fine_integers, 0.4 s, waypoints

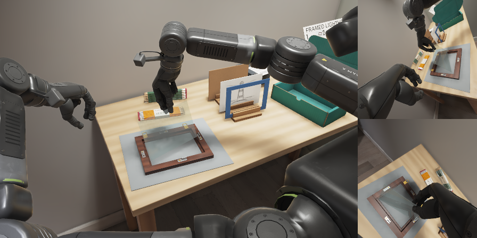R 564 95 144, -40 -4 -91, 91 10 -41, 0, tips 15 42 124, 24 54 125, 5 54 125, -10 43 56, -22 42 51. L 551 344 209, 10 -15 -98, -54 82 -18, 17, tips 15 -31 124, 23 -63 125, 6 -62 125, -10 -40 66, -22 -39 60. Base. Camera -43 396 608, 70 -39 -60, -50 -87 -2
56429,9462,14444,-18831,-21090,4467,0,1501,4163,12432,2352,5396,12509,548,5360,12472,-990,4311,5567,-2176,4176,5131,55119,34371,20892,-8804,29521,-2648,1683,1511,-3070,12399,2329,-6265,12499,597,-6240,12490,-977,-4020,6585,-2151,-3895,5993,0,0,0

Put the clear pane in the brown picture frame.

56040,9421,12937,-18819,-20841,4187,0,1640,5654,11845,2189,4639,12217,523,4637,12122,-1001,4338,5541,-2136,4178,5140,55130,34342,20894,-8806,29521,-2642,1662,1520,-3051,12402,2327,-6272,12498,596,-6168,12497,-979,-4022,6565,-2087,-3851,5987,0,-2,-2
